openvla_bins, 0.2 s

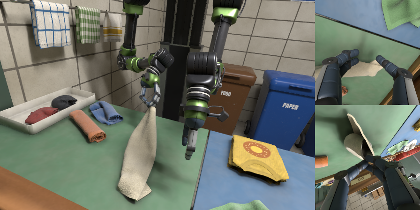R -31 -4 770, 3 93 -38, 96 -13 -26, 0, tips 0 -7 145, 12 4 147, -12 0 146. L 89 124 513, -8 90 43, -16 41 -90, 39, tips 0 29 145, 12 -28 147, -12 -28 147. Base. Camera 1273, 8 -90 -43

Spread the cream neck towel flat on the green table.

128 138 151 132 126 129 0 128 128 128 128 128 128 128 128 128 128 128 128 128 128 128 80 128 128 128 128 128 128 128 128 128 128 128 128
